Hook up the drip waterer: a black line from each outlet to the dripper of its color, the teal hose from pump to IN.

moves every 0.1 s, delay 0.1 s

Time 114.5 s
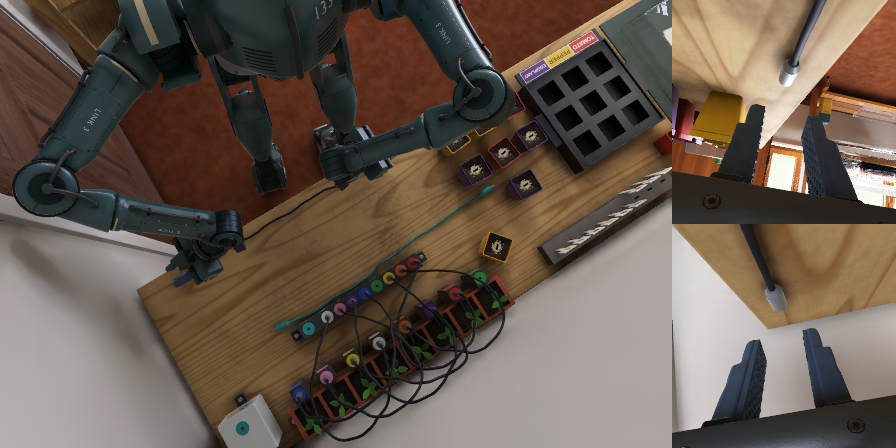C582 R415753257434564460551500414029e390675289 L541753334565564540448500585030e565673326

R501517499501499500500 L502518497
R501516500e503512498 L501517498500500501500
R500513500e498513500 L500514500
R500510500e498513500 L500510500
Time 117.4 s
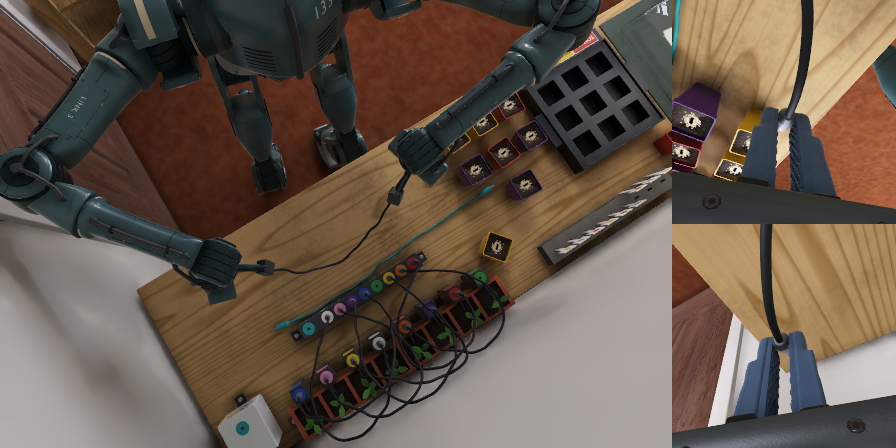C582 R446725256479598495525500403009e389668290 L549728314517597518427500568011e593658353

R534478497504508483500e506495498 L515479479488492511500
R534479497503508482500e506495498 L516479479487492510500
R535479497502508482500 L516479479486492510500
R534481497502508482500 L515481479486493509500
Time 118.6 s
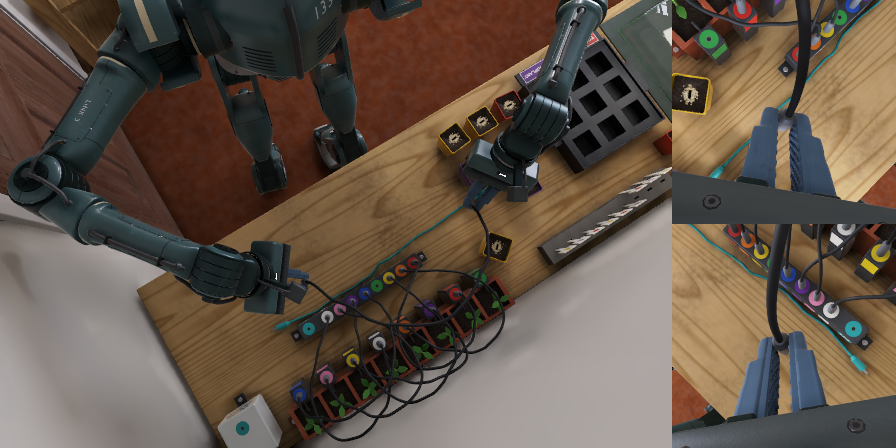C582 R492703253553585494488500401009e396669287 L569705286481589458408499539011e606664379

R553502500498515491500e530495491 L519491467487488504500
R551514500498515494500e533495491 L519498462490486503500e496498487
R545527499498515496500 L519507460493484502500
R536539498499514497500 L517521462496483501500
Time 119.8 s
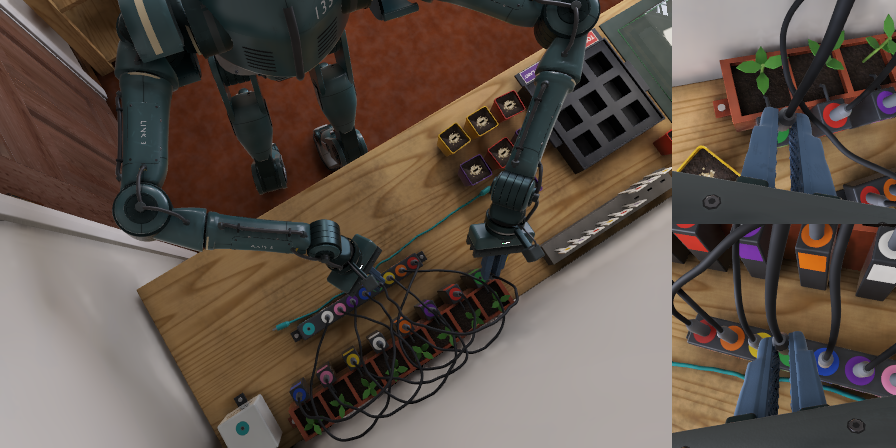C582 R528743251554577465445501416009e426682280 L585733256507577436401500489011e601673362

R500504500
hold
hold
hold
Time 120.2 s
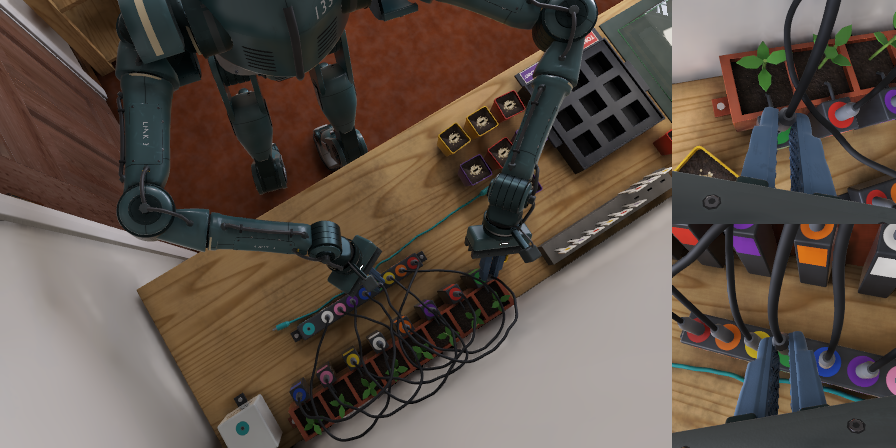C582 R528745251554577465445500416009e427684280 L585735255507577436401500489011e601674361

hold
R500504500 L499505500
R500510500 L499510500
R500512500 L499512499
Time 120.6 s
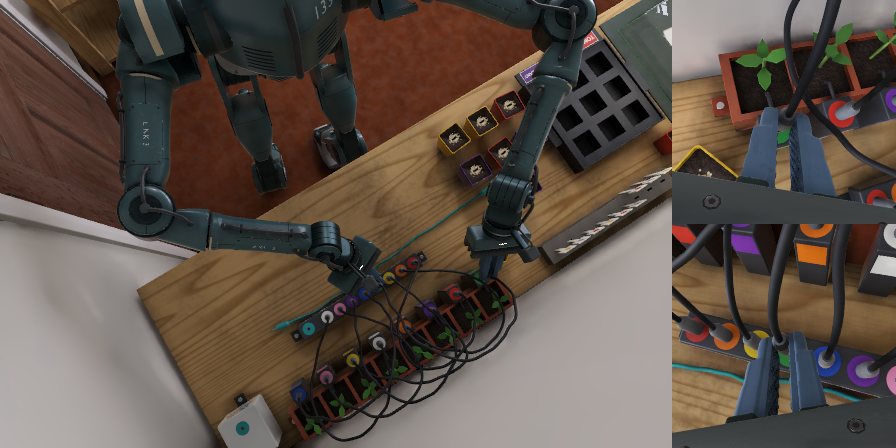C582 R528746251554577465445501416009e427684280 L584736255507577436401500489011e601674361

R500509499 L500510499
R500508500 L500508500
R500508500 L500508500
R500508500 L500509500501500500500
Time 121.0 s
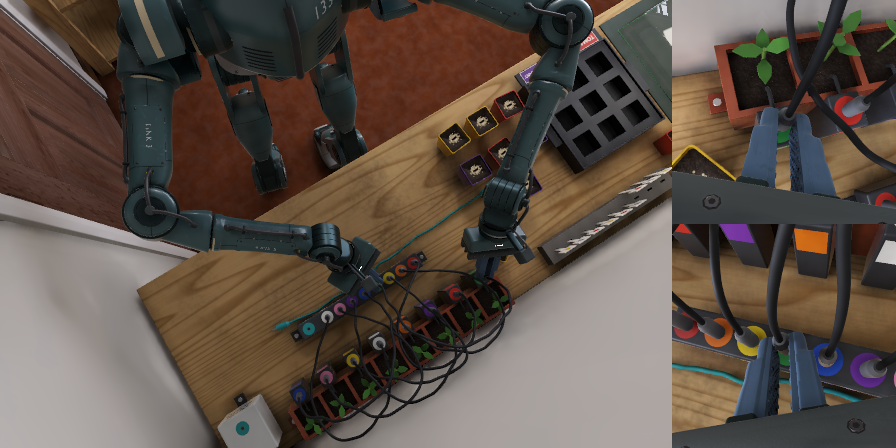C582 R528750251554577465445500416009e427687281 L584740255507577436401500489011e601676360

R500510500500500501500 L499510500
R500514500501500502500 L499514500502500501500
R499517500502500503500e508503500 L499518500504500501500
R499520500503500503500 L499521500
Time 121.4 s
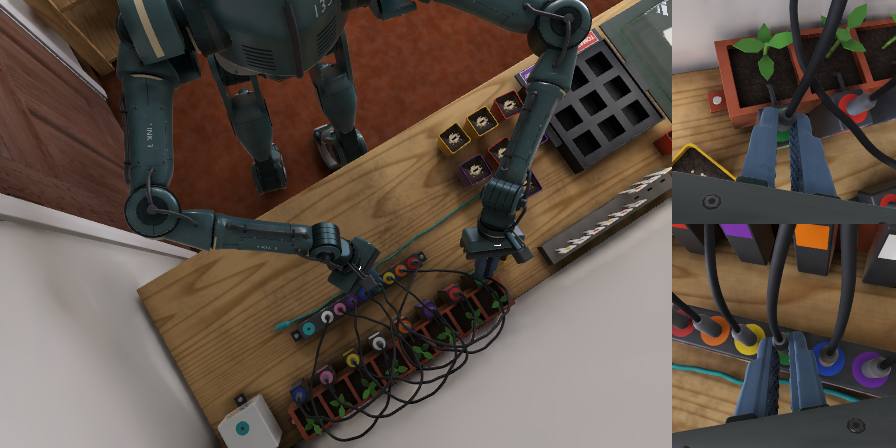C582 R528751251554576464445500416009e428688281 L584742255507576436401500488011e601678359

R499523500504500504500 L499524501505501501500e496504492
R499526501 L499527501
R498524501 L499528502
R497524502 L499528503
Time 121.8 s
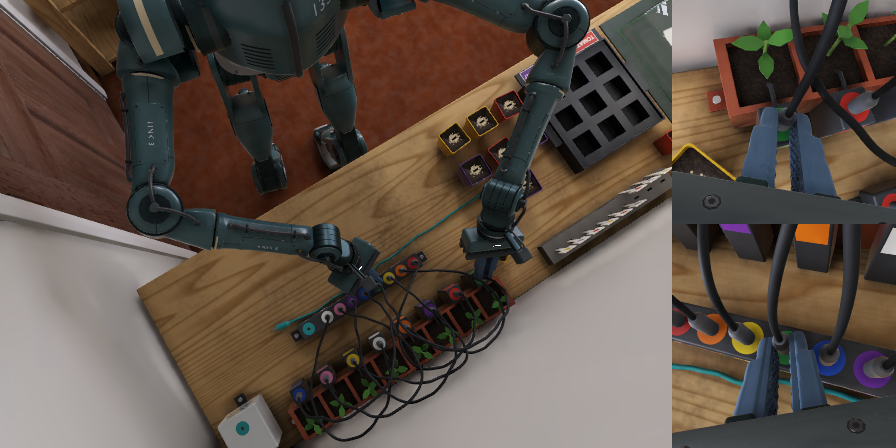C582 R528753251554577465445500416010e429688281 L584743255507577436401500489011e600677359

R497525502
R496525502 L499526504
R495525503 L499526505
hold
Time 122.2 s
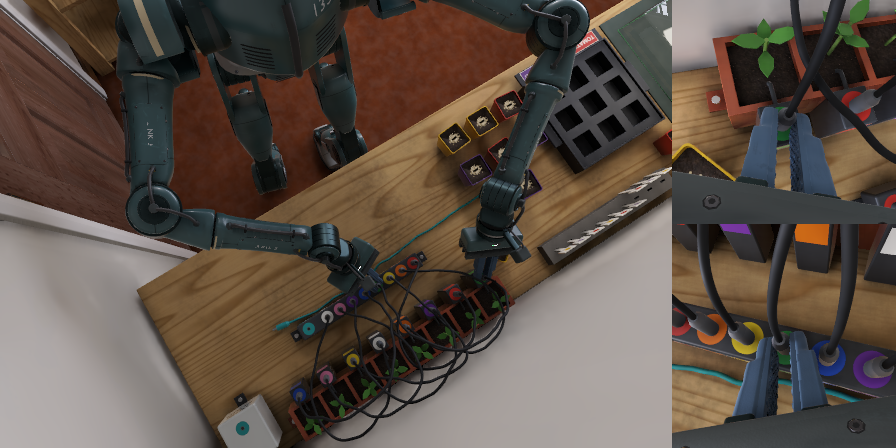C582 R528753251555576464445500416011e428689281 L584743255507576435401500489011e601678359

R494525504 L499526506
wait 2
R496517502503501505500 L499518503506500501500
R498510501502501503500 L499511501504500501500
R499505501502500502500 L500505500503500501500
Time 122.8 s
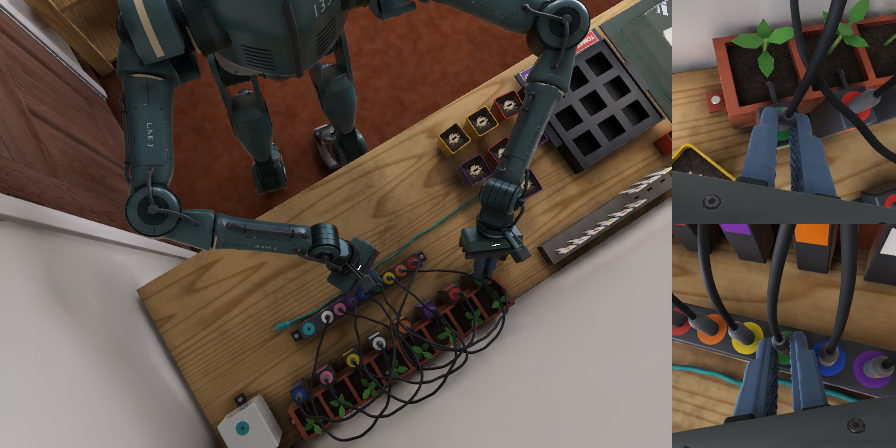C582 R528753251555576464445500416011e428689281 L584743255507576435401500489011e601678359

R500501500501500501511 L500501500502500501511
R500500500 L499500500
R500498500
hold
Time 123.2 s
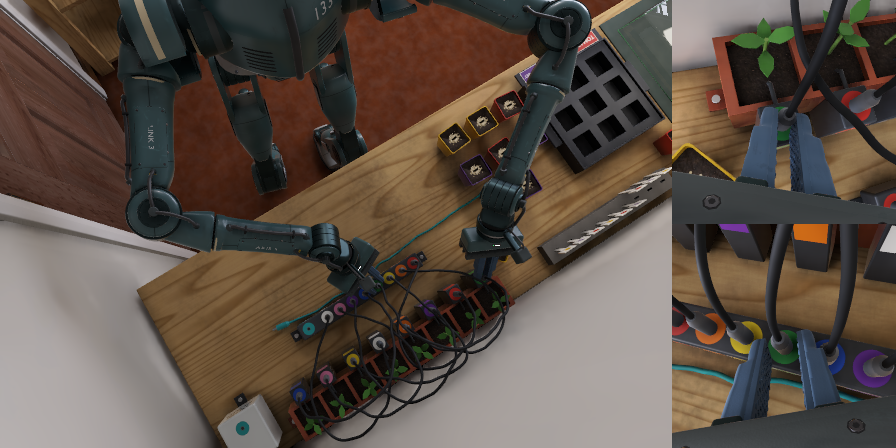C582 R528753251554576464445500417022e428689281 L584743255507576436401500489011e601678360

L499500500500500500500
hold
L500500500
hold
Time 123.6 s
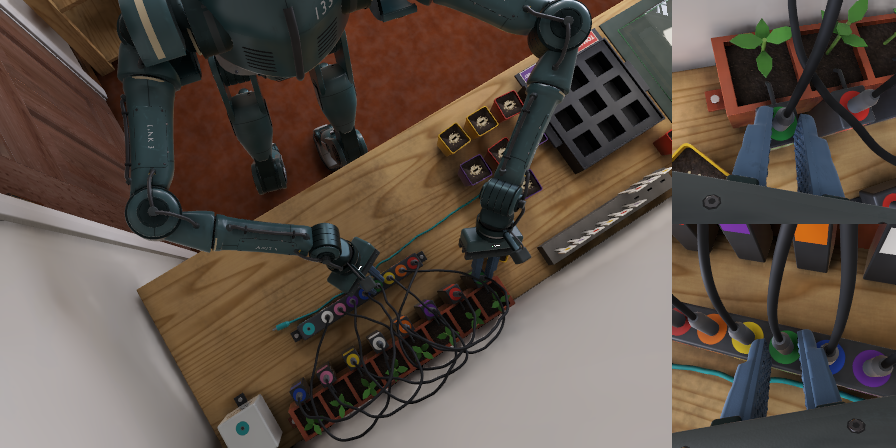C582 R528753251554577465445500417022e428688281 L584743255507576436401500489022e601678360

R499499501 L500499501
R494490504 L499489508
R488480507 L499477516
R481469511e478479500 L498465525e510484525
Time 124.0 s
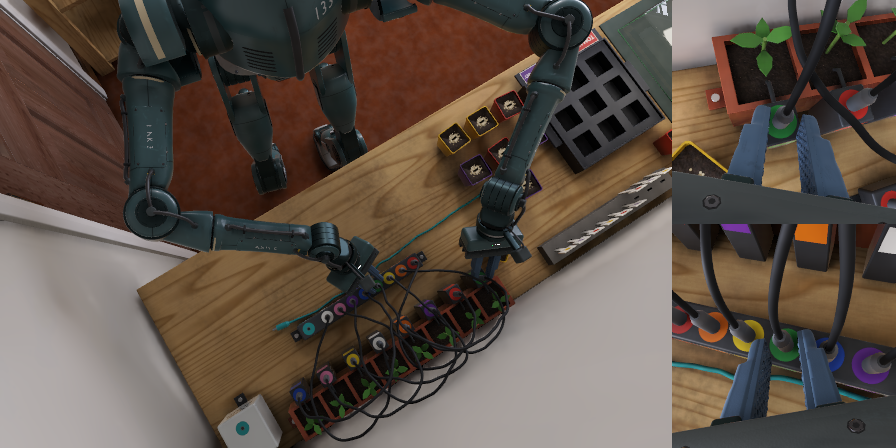C582 R527751252554577465445500417022e426687281 L584741257507577436401500489022e602677361

R476464513e473475501 L497460531501500500500e510481530
R473461514501499501500e471474503 L496459533504503500500e508482529
R473463513503497504500 L496463532508506501500
R475469510504493507500 L497471527512509501500
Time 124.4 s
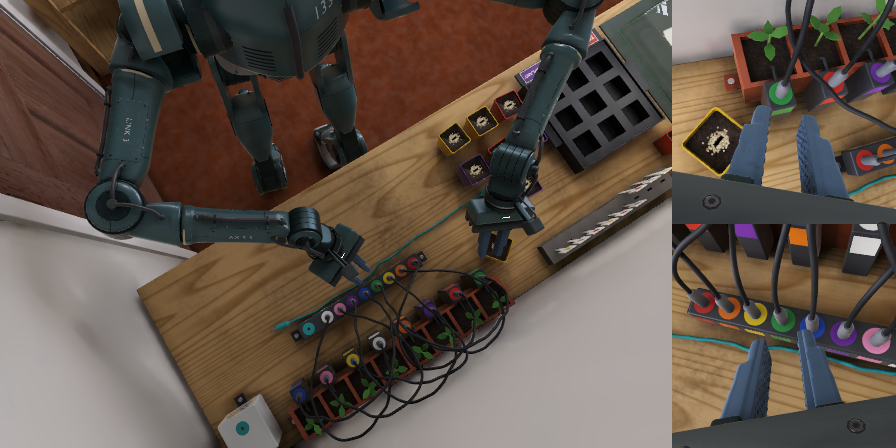C582 R517736257554577465445500416022e415678281 L583725269506578437400500490022e606670373

R478475508506490510500 L498479522516510500500
R480479506507489512500 L497483519517511499500
R480481504506489512508 L497484519516512499497
R479483503505489512500 L498485521516512499500
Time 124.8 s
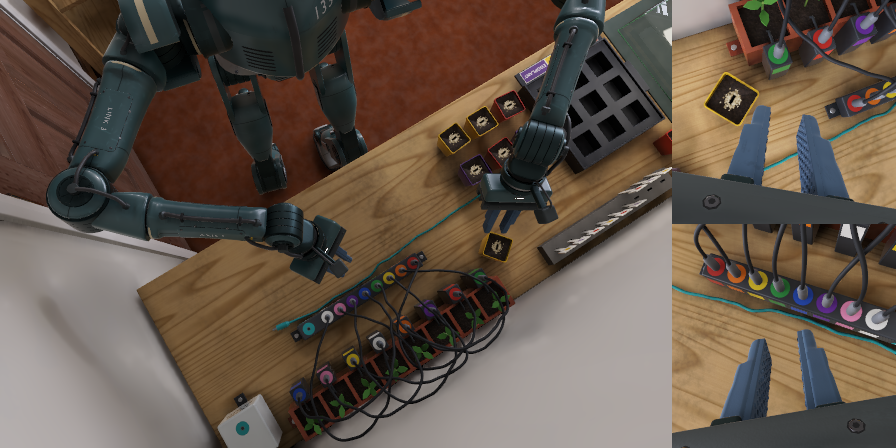C582 R507725261546586477456500410022e408669283 L582714279498589454400500504022e605665376

R477485502505488513500 L498487522516511498500
R476488499505488513500 L497489522516511497500
R475493496504489513500 L497493524516511496500e494488493
R474497493503489513500 L497499524515511495500
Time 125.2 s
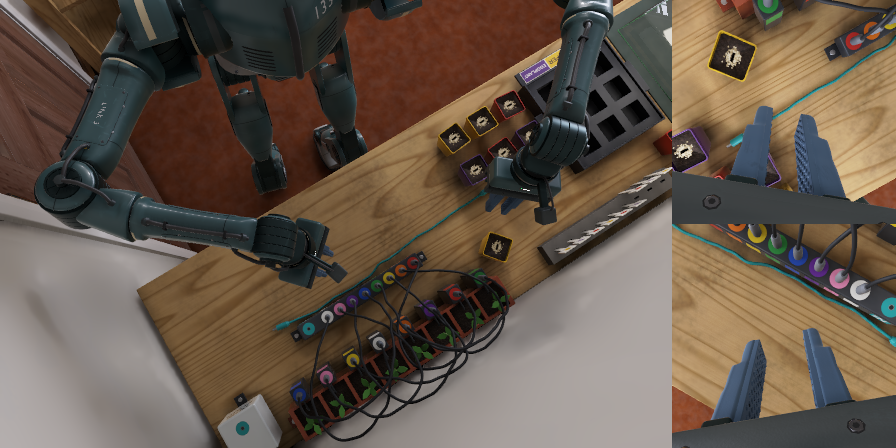C582 R498718261533594491472500404030e407665284 L581708288495597477402500521019e604661373

R475501491502489513500e503494501 L497505524515511495500
R477505487502489513500e507495500 L497513520515511495500
R479508485502489513500 L496519514515511494500
R482511483501489513500 L496524507514511493500
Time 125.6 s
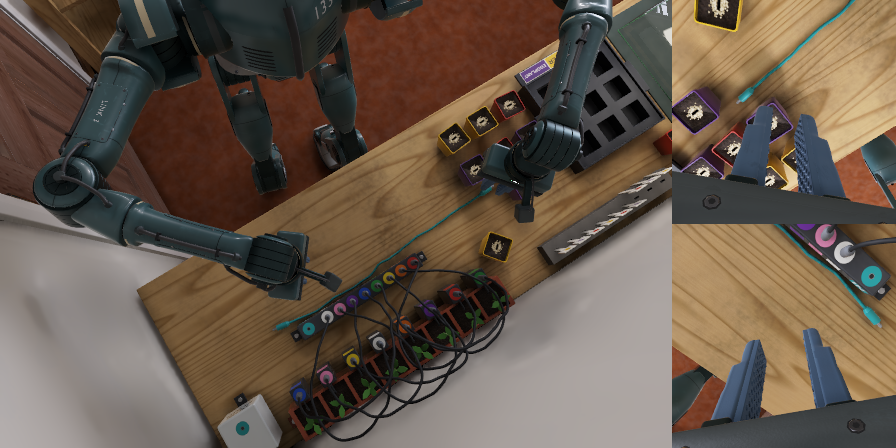C582 R487718257516599498488500401030e409663285 L579710298500600499407500537019e602658370

R484513481500489514500 L497526501514511493500
R487515480499489514500 L497526496514511492500
R489516479499489513500 L498527494514511491500
R491517479499489513500 L498526493513511491500e480505467
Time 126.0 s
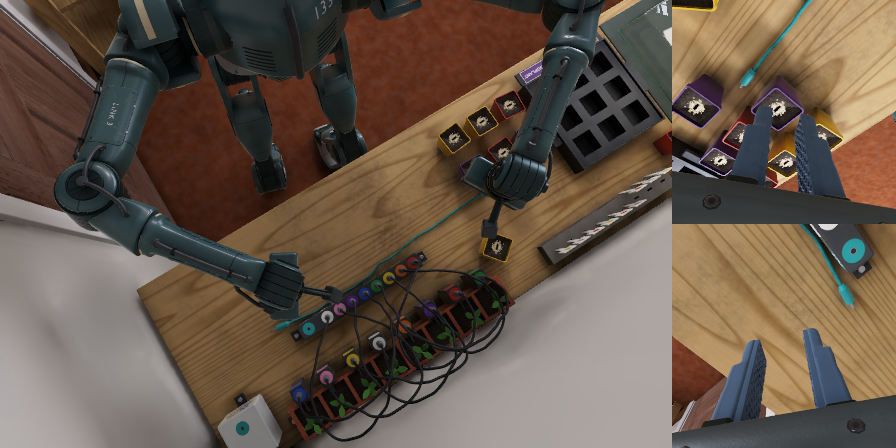C582 R480723250496600500505500400030e416664283 L578720299512597520414500552019e597660359

R493517480498489513500 L500526494512511491500e480506470
R494518480497489513500 L502526496512511490500e481510473
R495518480496489512500 L505527498511511489500e482512476
R495520481496489512500 L507525500511511489500e483512479
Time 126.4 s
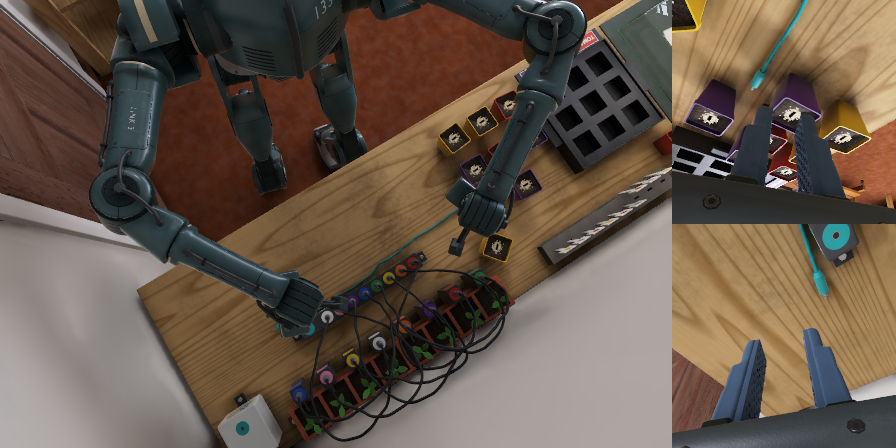C582 R477730241477597495521500402030e426667282 L578731297529589535424500565019e589663346

R495521483496489512500 L509524502511511489500e484511482
R496522485495489512500 L510524503510511488500e486514484
R497524486495489512500 L512524505509511488500e488513487
R497527488495490510500 L515524508508510489500
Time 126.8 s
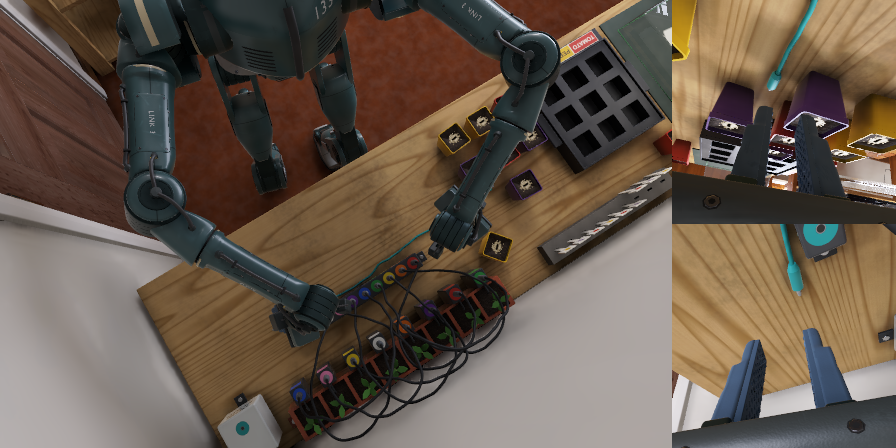C582 R475739233462591485537500407030e435672282 L581742297549576542436500577019e582669338

R498529491496492508500 L517522509506508491500
R499525495497496505500 L515519509504505495500
R500519498 L512514508
R500510499 L507508505500500499500
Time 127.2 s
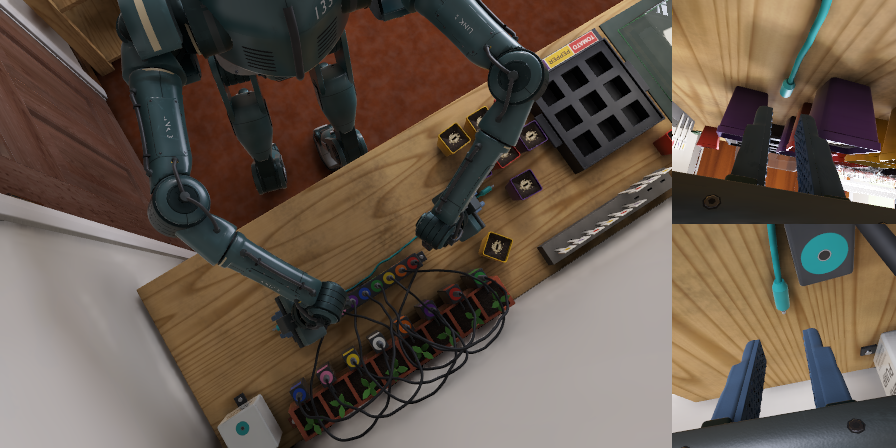C582 R474751230453585475547500412030e441679282 L588751301564565542445500584019e580674335

hold
L500500500
hold
R500501500500500500490 L501501501
